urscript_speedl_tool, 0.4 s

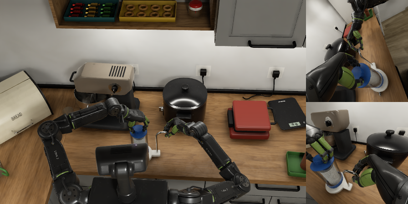R 5 1463 1126, -64 77 -3, -6 -1 100, 10, tips 15 34 125, 23 59 125, 7 59 125, -10 40 67, -21 39 60. L -133 1420 1117, -1 100 0, -95 -1 -32, 38, tips 16 -19 124, 24 -70 125, 7 -74 125, -10 -43 56, -22 -42 51. Camera 1637, -3 74 67, 100 4 0

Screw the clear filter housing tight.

speedl(in_tool([0.000, 0.001, 0.000, 0.00, 0.00, 0.00]), a=5) # right
rq_move(229) # right
set_thumb([0.000, 0.000, 0.000]) # right
set_index([0.000, 0.000, 0.000]) # right
set_middle([0.000, 0.000, 0.000]) # right
set_ring([0.000, 0.000, 0.000]) # right
set_little([0.000, 0.000, 0.000]) # right
speedl(in_tool([0.000, 0.000, 0.002, 0.02, 0.02, 0.99]), a=5) # left
rq_move(194) # left
set_thumb([0.000, 0.000, 0.000]) # left
set_index([0.000, 0.000, 0.000]) # left
set_middle([0.000, 0.000, 0.000]) # left
set_ring([0.000, 0.000, 0.000]) # left
set_little([0.000, 0.000, 0.000]) # left
